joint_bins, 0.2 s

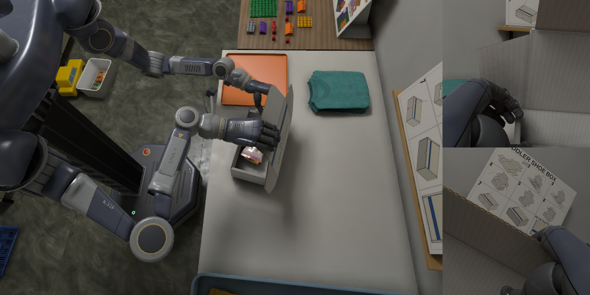R joints 21 75 -94 99 -5 -83 98, 602 -27 228, 67 4 -74, 74 -15 66, 26, tips 15 25 124, 21 67 125, 4 66 125, -12 65 122, -28 69 110. L joints 47 28 -57 83 57 -30 10, 622 125 98, 38 -67 -64, -92 -16 -37, 32, tips 14 -22 125, 21 -69 125, 4 -70 126, -12 -70 122, -27 -72 109. Torso joints 527. Base. Camera 547 -346 901, -11 38 -92, 99 9 -8

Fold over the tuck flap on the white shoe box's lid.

127 130 127 127 133 127 129 81 128 128 128 128 128 128 128 128 128 128 133 128 129 133 127 128 128 128 128 128 128 128 83 129 127 128 128 128 128 128 128 128 128 128 128 128 128 128 128 128 128 128
